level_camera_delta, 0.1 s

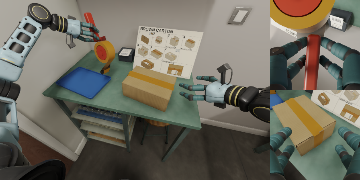R 229 308 325, -40 47 78, 89 0 46, 77, tips 19 -47 131, 19 47 131, -19 46 132, -19 -48 131. L -209 216 605, 68 49 54, -73 48 49, 15, tips 19 14 130, 19 -17 131, -19 -18 131, -19 13 129. Base. Head 18 46. Camera 508, 0 72 70, 100 0 0

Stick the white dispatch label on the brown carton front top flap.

R500495500500500500501t500499500i500501500m500500500r500500500 L494525488500525535485t500471485i499546463m499548462r499461470 B500500500
